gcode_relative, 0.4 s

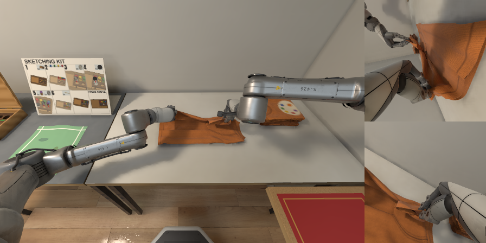R 598 -207 97, 19 2 -98, 97 -15 18, 0, tips 17 42 135, 26 52 135, 6 54 137, -11 51 131. L 667 71 74, 88 0 -48, 0 100 0, 0, tips 17 -41 135, 25 -57 136, 6 -56 136, -11 -51 132. Base. Head 0 46. Camera 136 0 561, 69 0 -72, 0 -100 0

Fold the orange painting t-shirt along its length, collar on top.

T1 G91 G1 X-12.9 Y0.2 Z-27.1 A-0.5 B-5.3 C-0.3 S0.0
T2 G91 G1 X-3.9 Y-0.6 Z-4.9 A0.0 B-4.6 C-0.1 S0.0
